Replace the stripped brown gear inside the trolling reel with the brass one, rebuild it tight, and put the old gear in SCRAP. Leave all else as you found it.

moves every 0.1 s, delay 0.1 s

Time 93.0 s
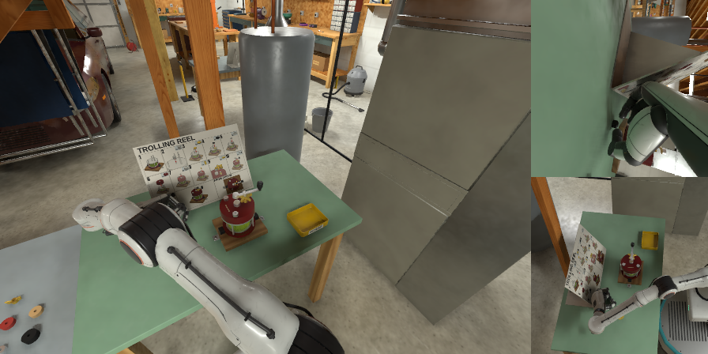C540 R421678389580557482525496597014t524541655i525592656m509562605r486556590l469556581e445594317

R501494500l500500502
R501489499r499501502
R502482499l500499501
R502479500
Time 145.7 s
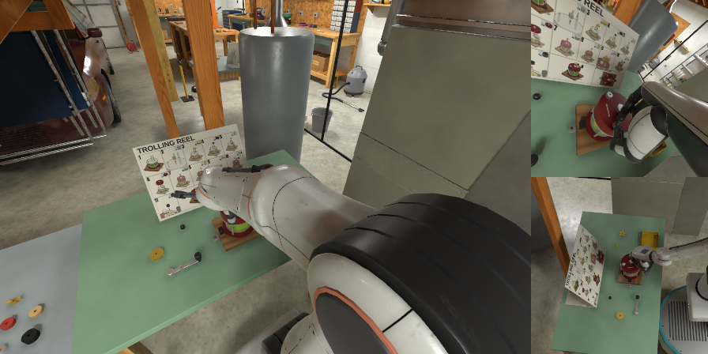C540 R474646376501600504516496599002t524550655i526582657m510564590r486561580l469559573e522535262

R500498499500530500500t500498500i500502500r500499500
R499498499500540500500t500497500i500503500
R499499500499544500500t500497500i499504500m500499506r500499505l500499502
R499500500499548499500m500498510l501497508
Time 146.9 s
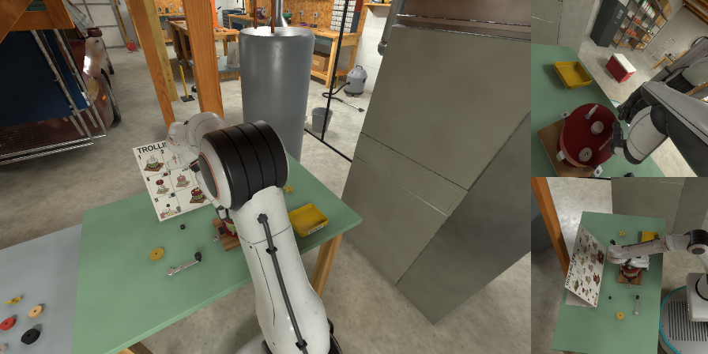C540 R474646375504600498577496436007t524546655i525587657m509561605r486557593l469556582e492545308

R501502499499514501500l501499502
Ri501494500
Rt501498500i501494500
R500500499500500500500t501501499i501497498l500500499
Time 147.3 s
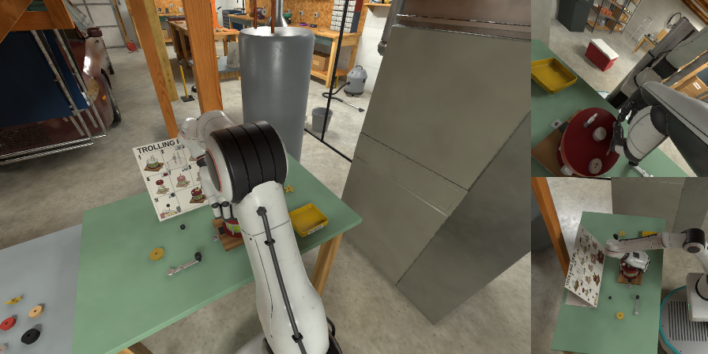C540 R474647375503600497563496423001t524549655i526582658m509561605r486557594l470555585e493548314

R500500500t500503498i500496497m500500497r500500497l500501497
R500500500500492500500m500500496r500500496l501500496
R501500500500477500500t500504499i501495498m500500496r500500496l501501496
R502500499500461500500t500505499i501494498m500500496r500501496l500501497
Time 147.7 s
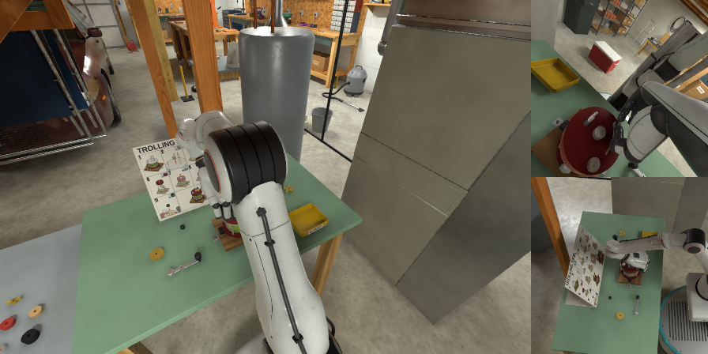C540 R474647375503600497570496428001t524549654i526581657m509561602r486557590l470556581e493547313

R502499499500449500500m500500496l500501497
R502500500500444500500t501506498i501493497m500500496r499501497l500501497
R502500500501443500500m500501496r499501497
R502500500501444499500
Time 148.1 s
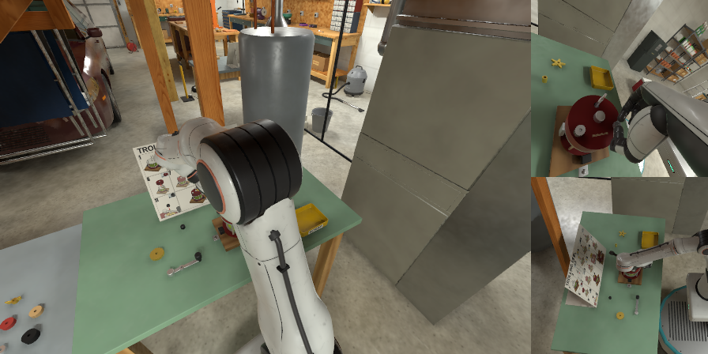C540 R474647376503600499600497497001t524550655i526581657m509562596r486558586l469558577e495541299

R502500501501444499500t502507497i502492496m500501497r500501497l501501498
R502500501501447500500t502508497i502491496m500501497r500501497l501501497
R501500501501451500500
R501500501501453500500t502509496m500501497r500501497l500500498
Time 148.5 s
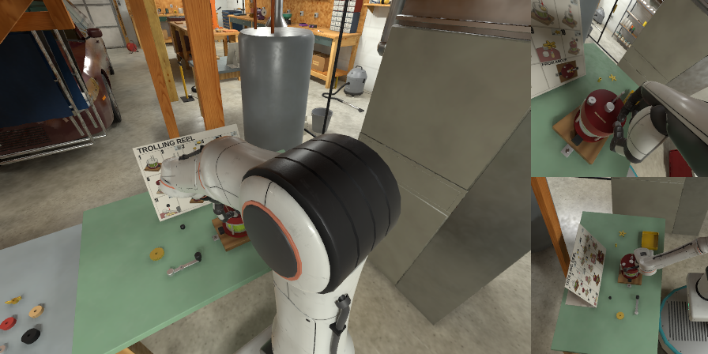C540 R474646376503600502569496572001t524549655i526581657m509563592r486559583l470559574e510534279

R500500501501458500500
R500500500501466501500
R500500500500480501500m500500499r499502499l500501499
hold
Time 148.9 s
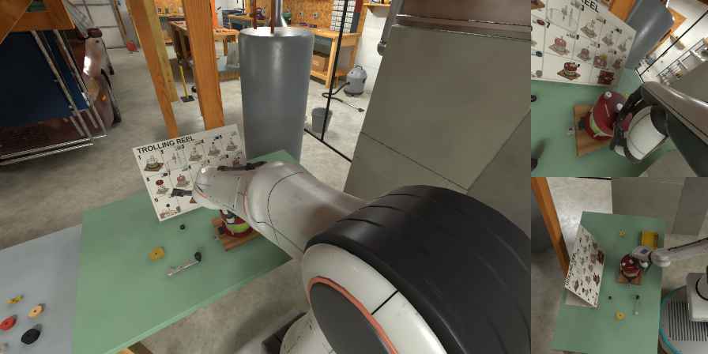C540 R474646377501600504517496598002t524549655i526581657m509564590r486560580l469559573e521535263

hold
hold
Rt501505498i501495498
R500499499500503500500t501500500i500499500
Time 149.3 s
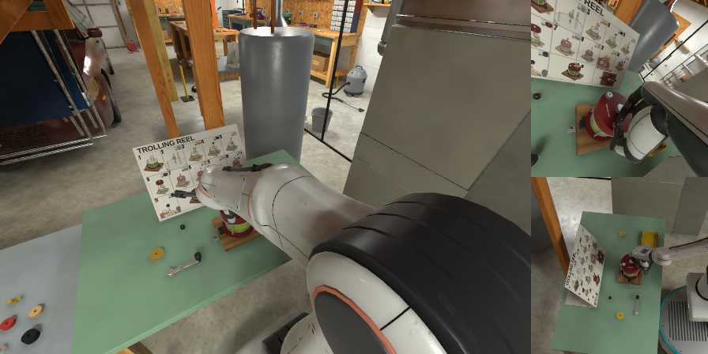C540 R475646377501600504515496599002t524549655i526581657m509564589r485561580l468560572e521535262

R500498499500516500500t500499500i500501500
R500498499500530500500t500498500i500502500
R499499499500540500500t500497500i500503499
R499499500500546500500t500496500i500505500m500500502r500499501l500499501
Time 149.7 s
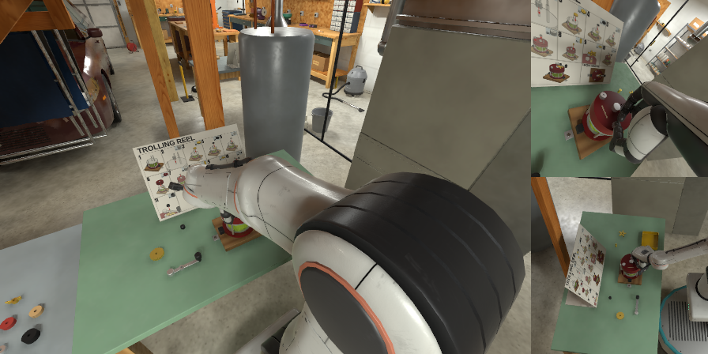C540 R475645376501600504544496590004t524548655i526583658m509564589r485561580l468560572e520534266

R499499500499550499500t500498500i499504500m500499508r501497504l501497504
R499500499499552499500i499502500m500499508r501495506l502496506
R498501499499556499500t500501500i499500499m499500509r500498509l501499506
R498501499498558499500m499499507l501499504
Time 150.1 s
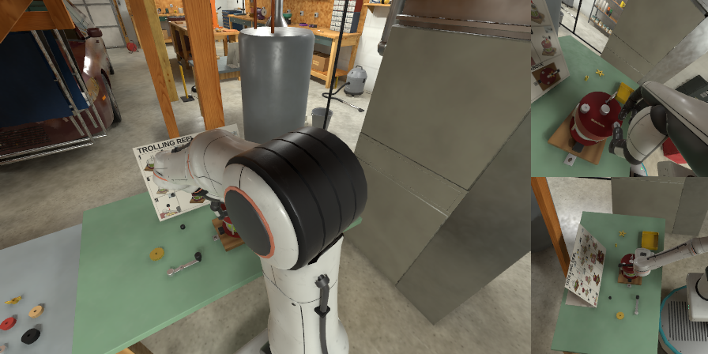C540 R475645376503600503594496534008t524546655i525587657m509563597r486557585l469556577e506535284

R499501500498558500500m500500503r500500503
R499501500499558500500m500500503r500500503l500500502
R499502500499553500500m500500503r500500503l500500502
R499503500498545500500r500500503l500500503
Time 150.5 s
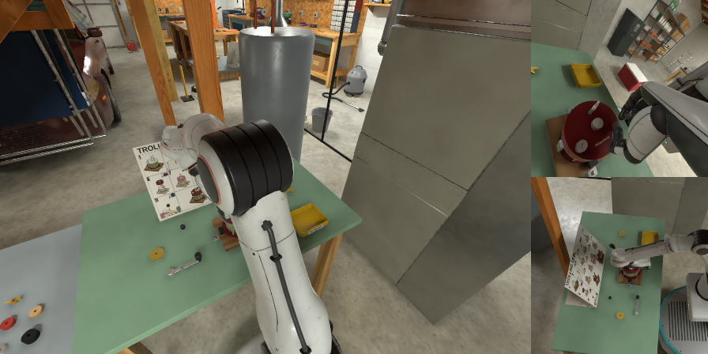C540 R474646376504600500587496451007t524547655i525587657m509562603r486557591l469556581e493543304

R499502500498532500500t500505500i501495500m500500502l501499503
R500501499499514501500l501500502
Ri501495500
R500500499t500499500i500495500
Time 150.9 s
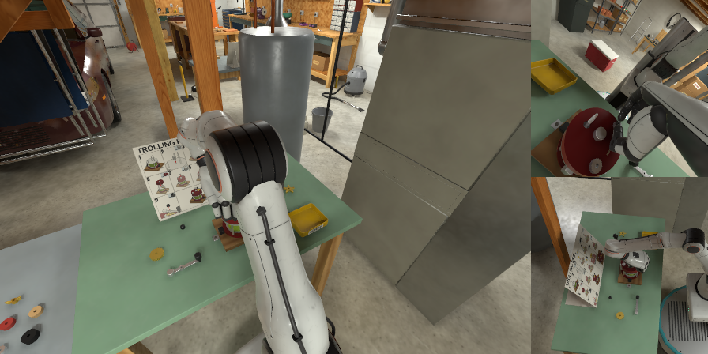C540 R474647375503600497563496422001t524550655i526583657m509562605r486557594l470555584e493548314

Rt500499499i500495500
Rt500501499i500498499
R500500499500492500500t501504498i501496497m500500497r500500498l500500498
R500500499500477500500t501508497i501493496m500499495r500500496l501500496
R501500499501462500500i502492496r500500496
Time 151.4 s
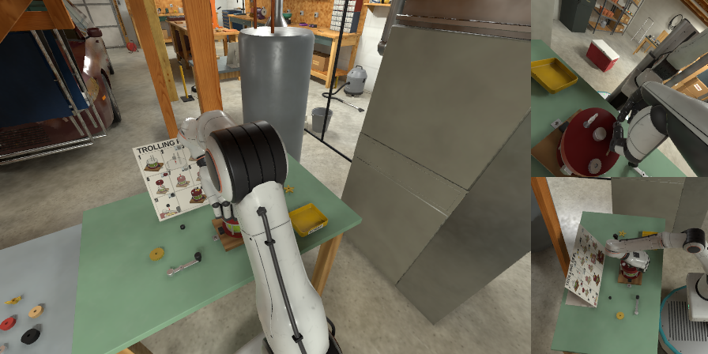C540 R474647375503600497567496426001t525549655i526581657m509562605r486557593l470556584e493547313

R502500499501451500500t500508497m500500495r500500496l501501496
R502500499500445499500m500500495r500500496l501501496
R502500500500443499500m500500496r500501496
R502500500501442500500m500500496r500501496l500501497
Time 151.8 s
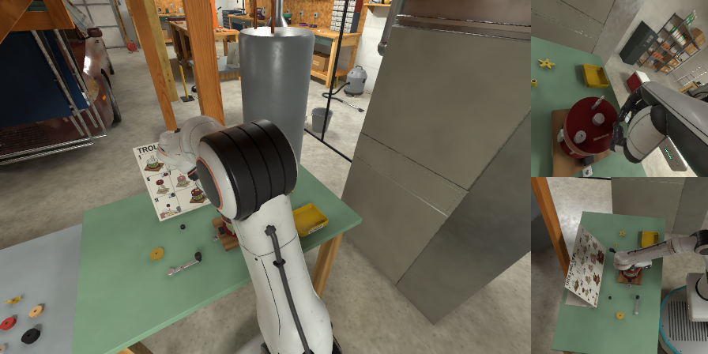C540 R474647376504600499599496486001t525550655i527582657m509562598r486557587l470557579e495541300

R502500500501444500500i501492496m500500496r499501496l500501497
R502500501501447500500m500500496r499501496l500501497
R502500501501451500500m500501496l500501497
R502500501501454500500r500502498l500501498
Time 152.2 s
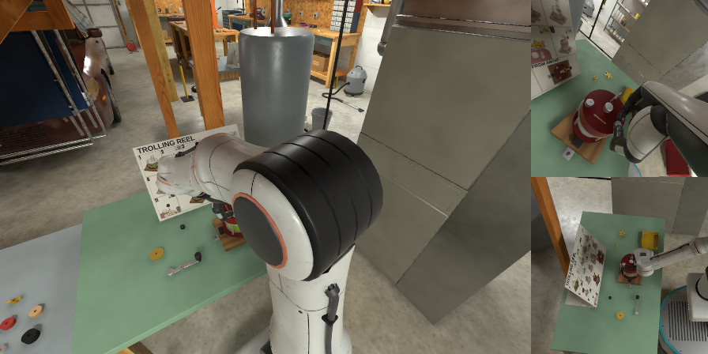C540 R474646376503600502575497566001t524550655i526582657m509561592r486558582l470558575e510534279

R501500501501459500500
R501500500501465501500i501492496m500502499r500502498l500501499
R501500500500480501500
R501500500
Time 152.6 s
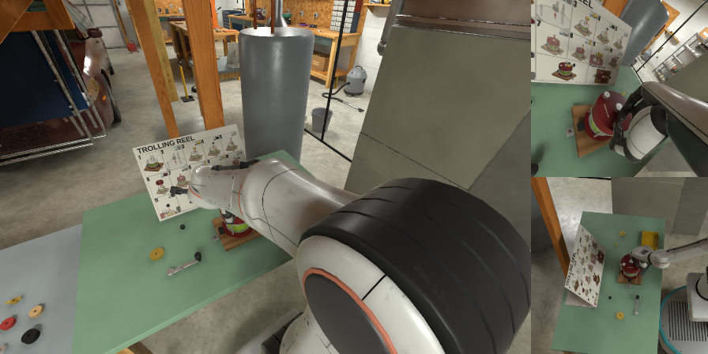C540 R474646376501600504521496598001t525550655i526582657m509563589r486560580l469559572e521535263

hold
hold
Rt501504498i501496498
R501499500500503500500t501500500i500499500
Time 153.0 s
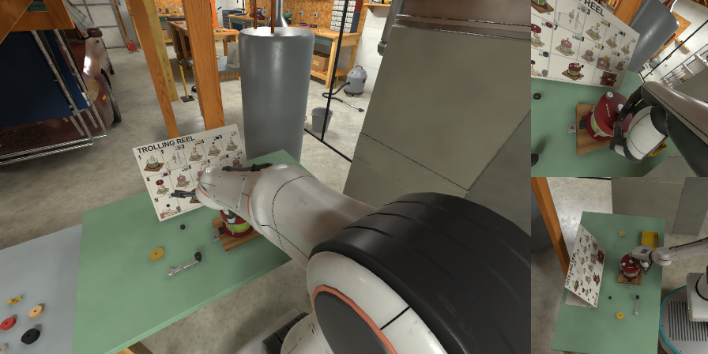C540 R474646376501600504515496599002t525550655i526582657m509564589r486560579l469560572e521535262

R501498499500515500500t500499500i500501500
R500497499500529500500t500498500i500502500
R499498500500540500500t500497500i500503500
R499499500500545499500i499504500m500499505r500499502l501498503
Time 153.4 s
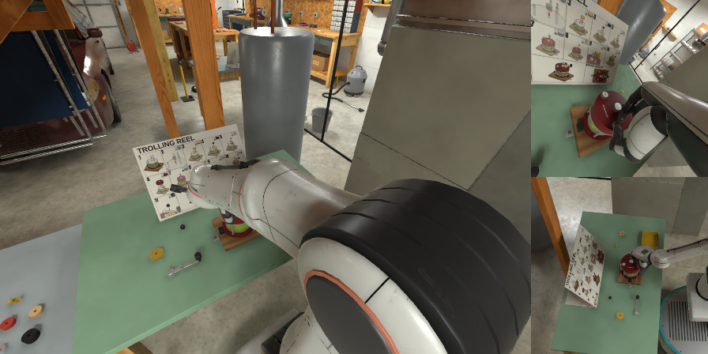C540 R475645376501600504537496593003t525549655i526583657m509564589r486560579l469560572e520534266

R499500500500548499500m500498510r500499505l500498505
R498500499499552499500m500497511r500499505l501497508
R498500499498556499500t499499500m500500508r500498509
R498501500498556500500m500499505l500500504
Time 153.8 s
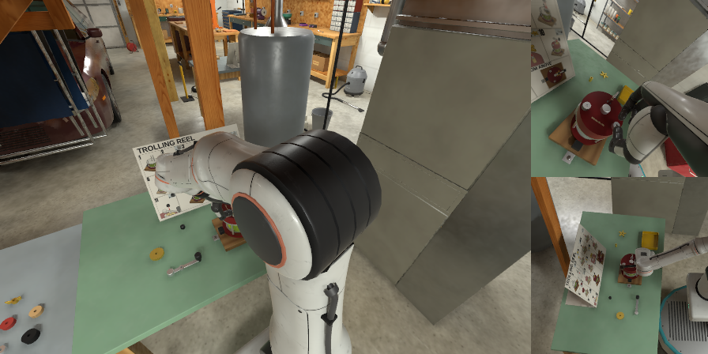C540 R475645376503600503590496543006t525547655i525587657m509562599r486559584l469557577e505535284

R499502500499557500500m500500503r500499507l500500502
R499502500498556500500m499500503r500500503l500500502
R499502501498553500500r500500502l501499503
R499502501499544501500
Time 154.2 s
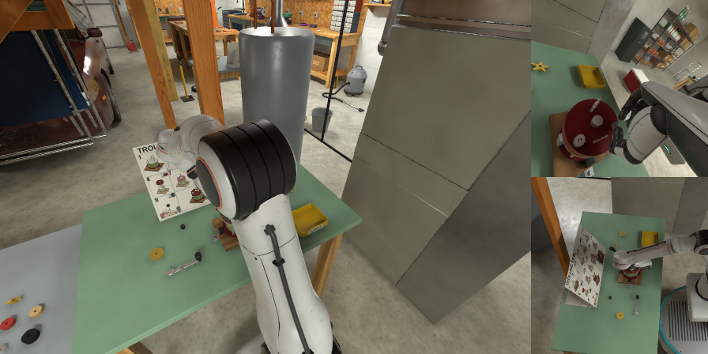C540 R474645375504600500591496459007t524546655i525587657m509561604r486557593l469556582e493543305

R500502500499530501500t500505500i501494499
R501501500499514501500
Ri501494500
Rt500498500i500495500
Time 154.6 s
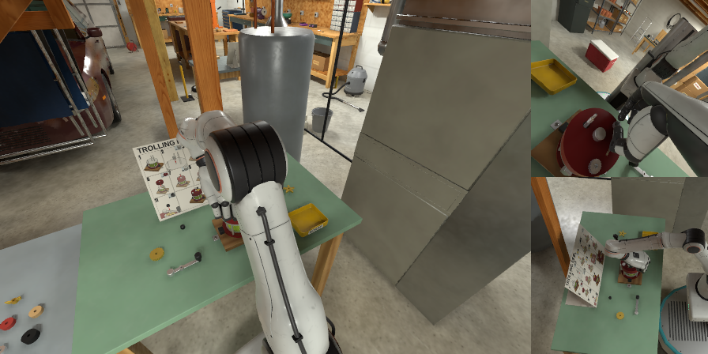C540 R474647375503600497563496422002t524549655i526583657m508561605r486557593l470555584e493548314

R501500499i500498500
Rt500502498i500497498
R500500500500491500500t501504498m500501497r500501497l500501497
R501500499500476500500t501505499i501496498m500500496r500500496
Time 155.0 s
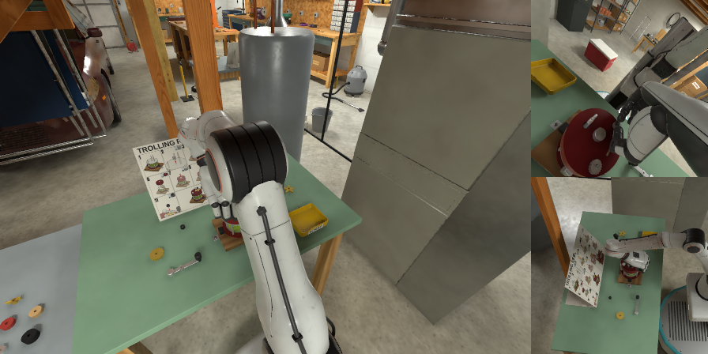C540 R474647375503600497563496422001t524548654i526581657m508561605r486557593l470555584e493548314

R502500499501462500500m500500495r500500496l501501496
R502500499501450500500m500500496r499501496
R503500499500444500500i501494498m500500496l500500497
R503500500500443499500t501505498m500501496r500501497l500501497
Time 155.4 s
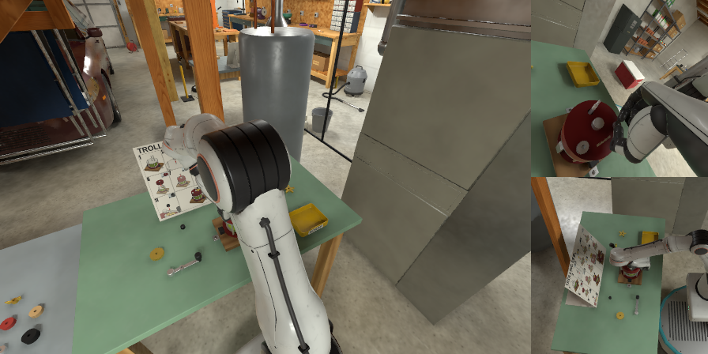C540 R474647375503600499594496466001t524550654i526582657m509562599r486558589l470557580e493543304

R502500501501443499500i501493497m500501496r500501497l500501497
R502500501501446500500t501507497m500501497r500501497
R502500501500447500500i501493497m500500497r500501497l500501498
R501500501501451500500
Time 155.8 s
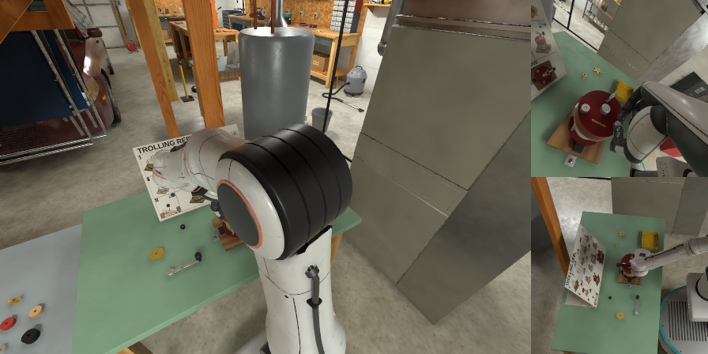C540 R475646376503600502586496550002t524549655i526581657m509563594r486559585l469558576e506535284

R501500501501454500500t501509496i501492496m500500497r500501497l500501498
R501500500501459501500
R501500500501467501500m500501498r499501497l501500498
R501500500501480501500
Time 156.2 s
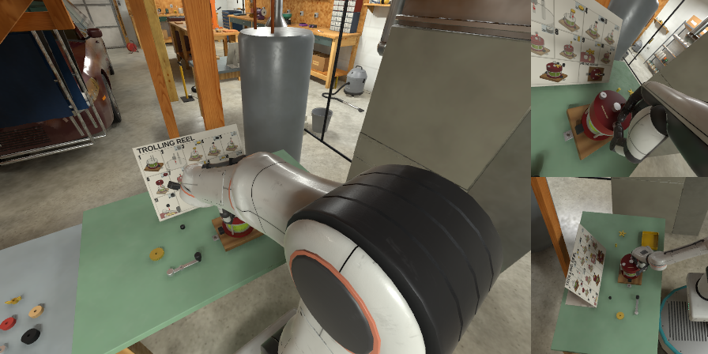C540 R474646376502600503533496594001t524550655i526582657m509563591r486560581l469559574e519534266

hold
hold
hold
Rt501504498i501495498l500501500
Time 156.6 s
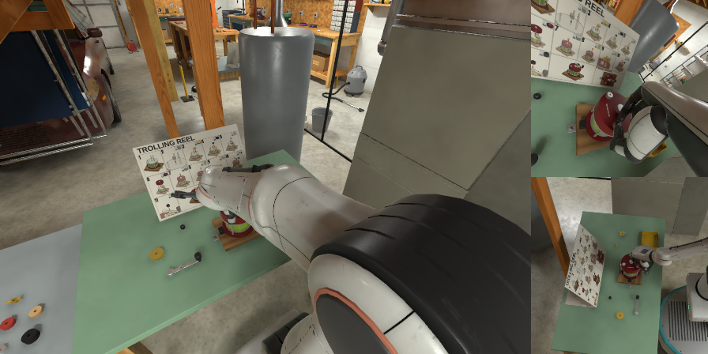C540 R474646376501600504514495599002t524550654i526582657m509564590r485560580l469559573e522535261

R500499500500504500500t501500500i500499500l500500501
R500498500500516500500t500499500i500501500l500499500
R500497499500530500500t500498500i500502500l501499500
R500498499500541500500t500497500i500503500l501500500
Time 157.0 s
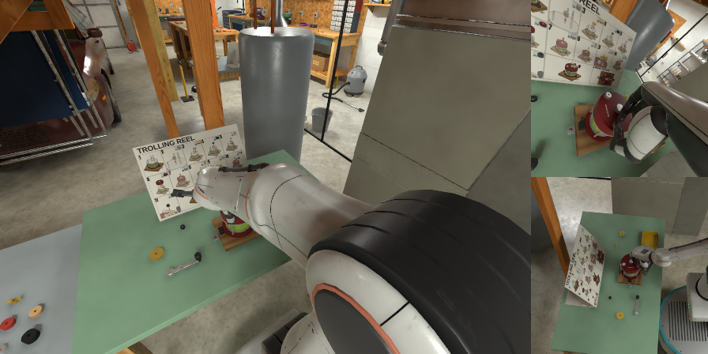C540 R474646376501600504524495597002t524550655i526582657m509564590r485560580l468559573e521535263

R500499500499546500500t500497500i499504500m500500502r500499501l501500501
R499500500499549500500t500499500m500499507r500500505l500499502
R499500500499554499500m500498510r500499505l501497507
R499500500498555499500m500498510r500498510l501499505
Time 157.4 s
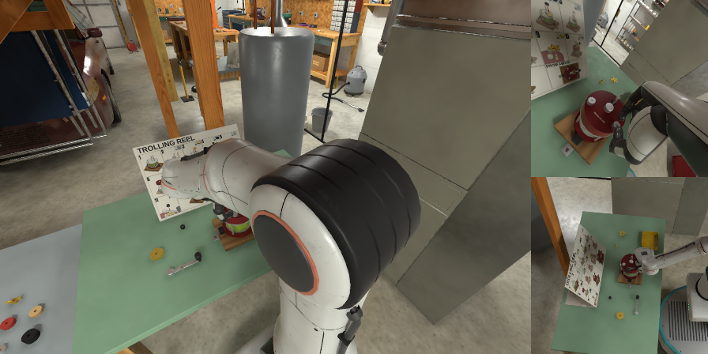C540 R474645376502600504579496561007t524546654i525586657m509563593r486559582l469558574e510534279

R498501500498557500500m500498506l501499503
R498501500499559500500m500500503r500499506l501500502
R499502500499558500500m500501503r500500503l500500502
R499502500498554500500r500500502l500500502
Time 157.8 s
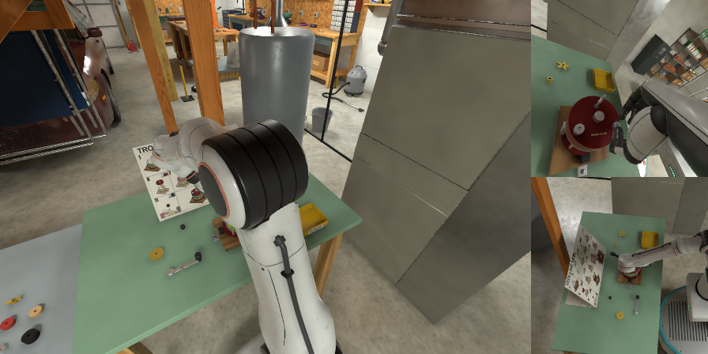C540 R474645375504600501598496481006t524547655i525587657m509561602r486557591l469556580e495541299

R499503500498545500500m500501502l500500502
R500502500499531501500t500505500i501494499r500500501l501499504
R501501500499514501500l501499503
Ri501494500m500500501
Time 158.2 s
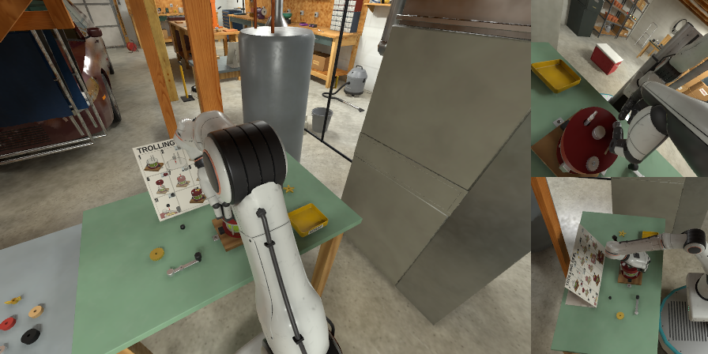C540 R474647375503600497566496425005t524548655i525586657m509562605r486557594l469556583e493547313

Rt500499500i500495500
Ri500499500
Rt501502498i501497498m500500499r500500499l501500499
R500500499500492500500t501506497i501495497m500500496r500500496l501501496
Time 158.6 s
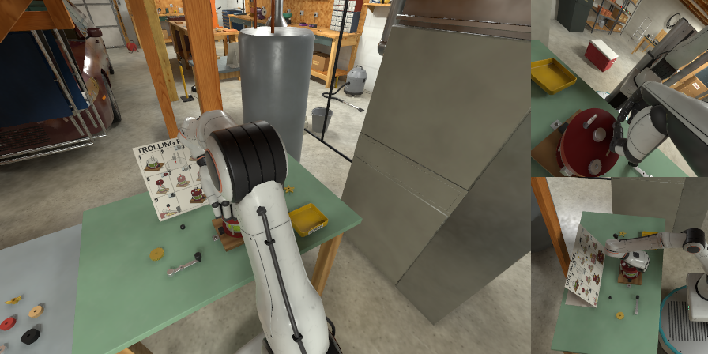C540 R474646375503600497563495423001t524549655i526581657m509561605r486557594l470555585e493548314

R501500499501477500500t501508497i501493496m500499495
R502500499501461500500t501508497m500500495r500500496l501501496
R502500499500450500500m500500495r500500496l501501497
R502500499500445500500m500500496r500500496l501501497
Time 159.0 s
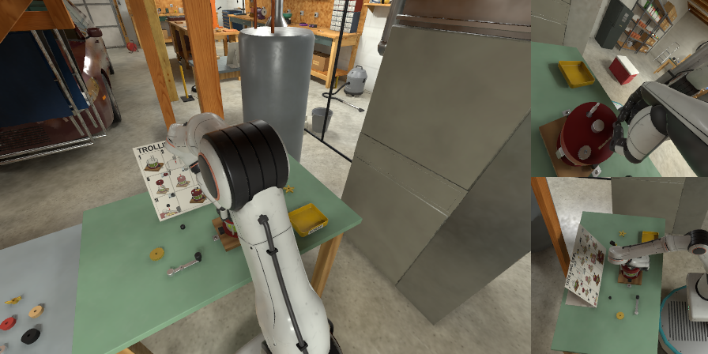C540 R474647375503600498590496456001t524549654i526581656m509561599r486557589l470556580e493545308

R503499500500443500500m500500496r500501496l500501497
R503499500501443499500m500500496r500501496l500501497
R502499501501444499500m500500496r500501496l500501497
R502500501501447500500m500501496r500501496l500501497
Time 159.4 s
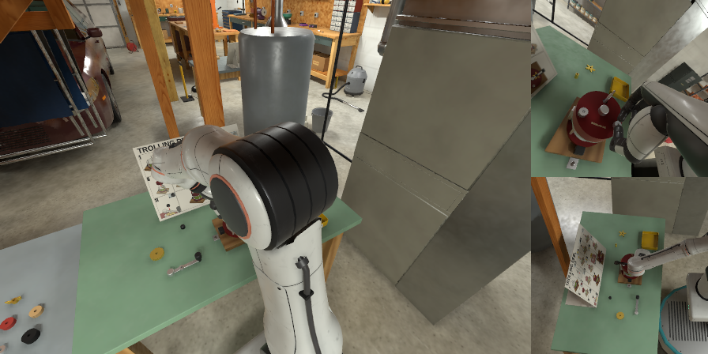C540 R474646376504600501592496540001t524549654i526581656m509561594r486558584l470558575e501537289

R502500501501450500500
R502500501501454500500m500502498r499502498l500501498
R501500501501459500500
R501500500501466501500
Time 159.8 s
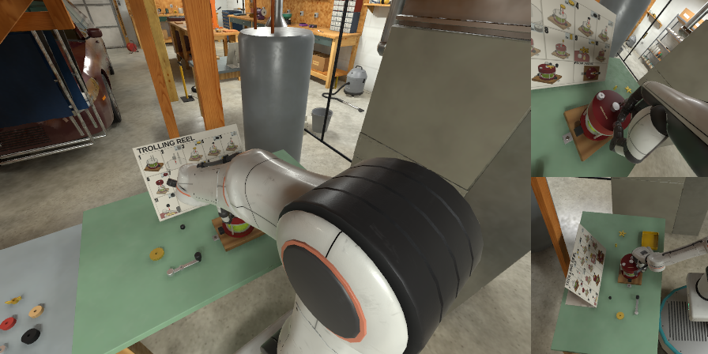C540 R474646376502600503539496592001t525550654i526582657m509563590r486560581l469559573e517534270

R501500500500481501500t500507497m500501499r500502499
hold
hold
hold
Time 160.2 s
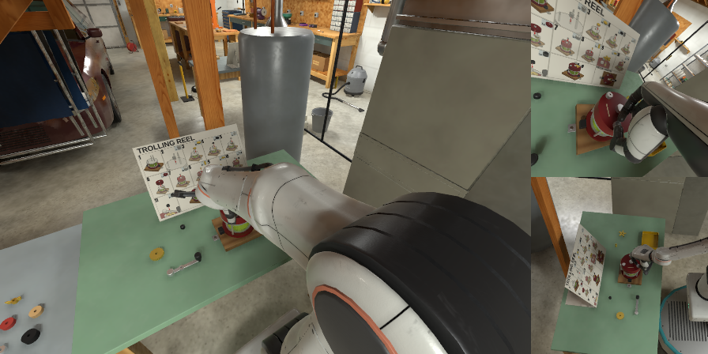C540 R474646376501600504515496599002t524550655i526582657m509564589r486561580l469560572e521535262

R501499500t500503498i501496498
R500499500500503500500t501500500i500499500
R500498499500516500500t500499500i500501500
R500497499500530500500t500498500i500502500
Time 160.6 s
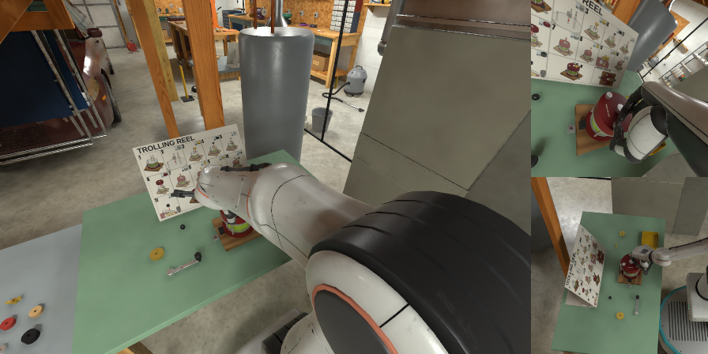C540 R474646376501600504520496598002t525550655i526582657m509565589r486561580l469560572e521535262

R500498500500539500500t500497500i500503499
R500499500500545500500t500497500i500504500m500499503r500499502l500499502
R499499499500550499500t500499500i499503500m500499508r500500505
R499500499499553499500m500499508r500499506l501497507
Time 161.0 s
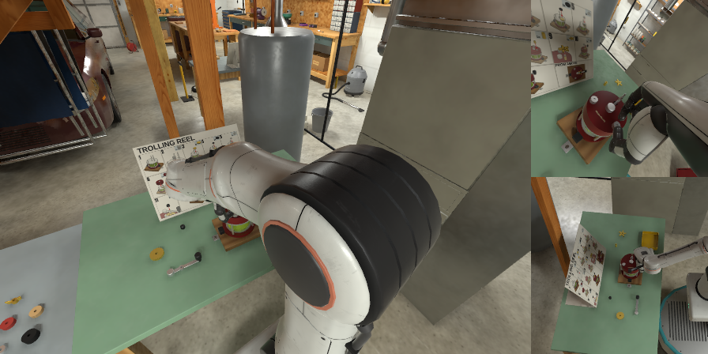C540 R475645376502600504573496568007t525547654i526586657m509564591r486561581l469559573e514534274

R499501500498554500500m499500509r500499504l501498504
R499501500498556500500m500500504r500496506l501498507
R499501500498559499500m500500503r500497505l501499506
R499502500498559500500m500500503r500498505l501499505
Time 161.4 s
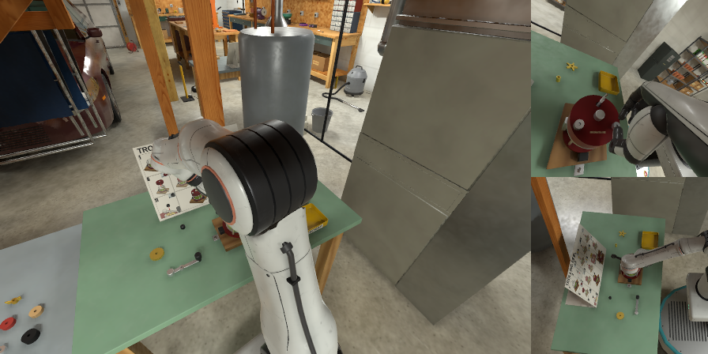C540 R474645376504600501600496492007t524547655i525587657m509563600r486558589l469556581e498539294

R499503500499553500500r500500503
R499502500499546500500m500500503r500500503l500500501
R500502500499531501500t500505500i501495500m500499503
R501501500499514501500
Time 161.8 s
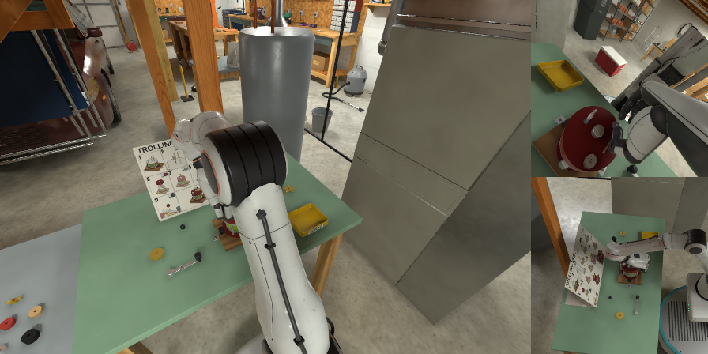C540 R474646375504600498568496427007t524547655i525587657m509562604r486557593l470555584e492547311

R501500499i501495500
Rt500498500i500495500
Ri500495500
Rt500501499i500499499
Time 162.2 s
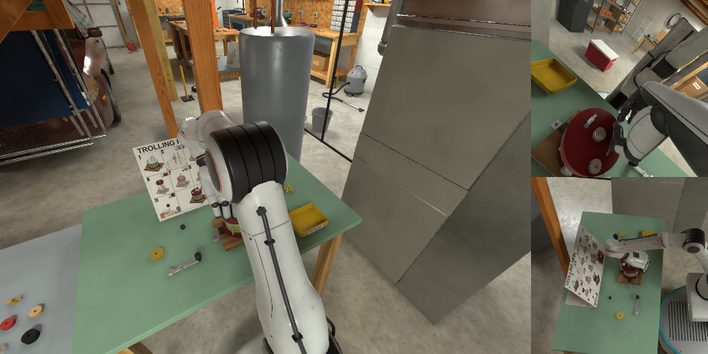C540 R474646375503600497563496423001t524549655i526581657m509562605r486557594l470555584e493548314

R500500500500492500500t501505498i501497497m500500497r500500497l501501498
R501500500500477500500t501508497i501494496m500499495r500500496l501501496
R502500499500462500500i502492496r500500496
R502499499500451500500t501508497m500500495r500500496l501501496
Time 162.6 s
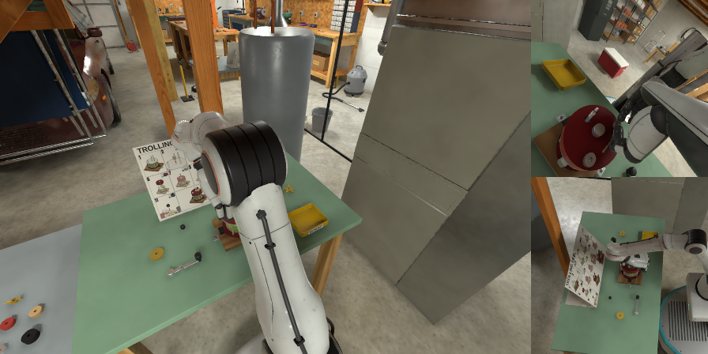C540 R474647375503600497580496439001t525550654i526582657m509561601r486557591l470556581e492547311

R502499499501444500500m500500495r500500496l501501497
R503499500501444500500i501491496m500500496r500501496l501501497
R503499500501444500500m500500496r500501496l500501497
R502500501501446500500m500500496r500501496l500500497
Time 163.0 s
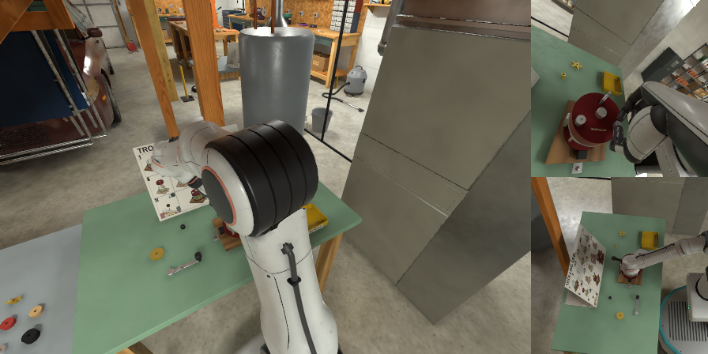C540 R474646376504600500598496520000t525550654i526582657m509561596r486557586l470557577e498538294

R502500501501448500500m500500496r499501496l500501497
R502500501501451500500m500501497r499501497l500501497
R502500501501454500500
R501500500501459500500m500502498r500502498l500501498
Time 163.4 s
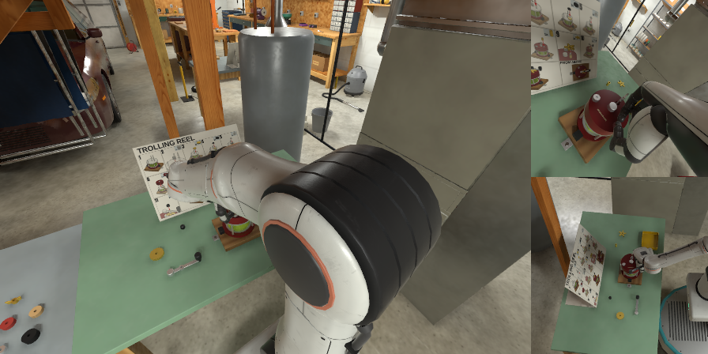C540 R474646376503600503554496584001t524549654i526581657m509562591r486558581l469559573e514534274

R501500500501466501500
R501500500501480501500
hold
hold
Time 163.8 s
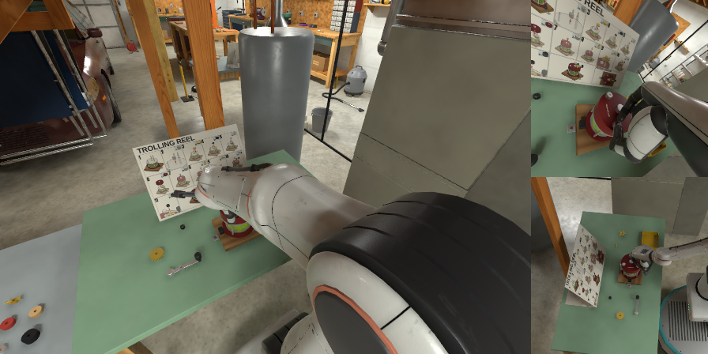C540 R474646377501600504514496599001t525550655i526582657m509563589r486560580l469560572e521535262

hold
Rt500504498i500496498
R501499500500504500500t501500500i500499500
R501498499499516500500t500499500i500501500
